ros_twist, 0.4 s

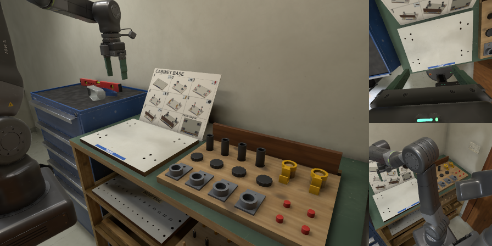R 484 145 295, 0 0 -100, 0 -100 0, 110. Base. Camera 67 -703 443, 62 69 -37, 73 -68 -4

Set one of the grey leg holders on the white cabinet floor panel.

twist: {linear: {x: 0.001, y: -0.002, z: 0.000}, angular: {x: 0.00, y: 0.00, z: 0.00}}
gripper: {position: 0.110}
cmd_vel: {linear: {x: 0.089, y: -0.219}, angular: {z: 0.191}}
